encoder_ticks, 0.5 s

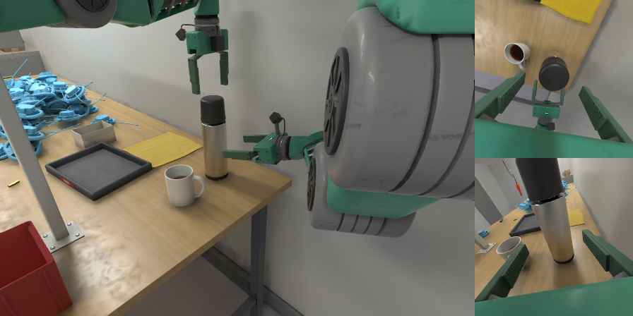R joints 15 -16 41 50 -119 79 57, 540 -155 134, 58 78 -21, 80 -60 0, 104. L joints -28 56 25 18 138 122 -147, 596 -87 303, 0 0 -100, 73 -69 0, 104. Torso joints 373. Camera -188 -101 504, 87 -6 -49, -8 -100 -2
2222,1871,2512,2615,690,2942,2694,104,1724,2684,2332,2249,3619,3434,376,104,373

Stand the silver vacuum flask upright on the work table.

done
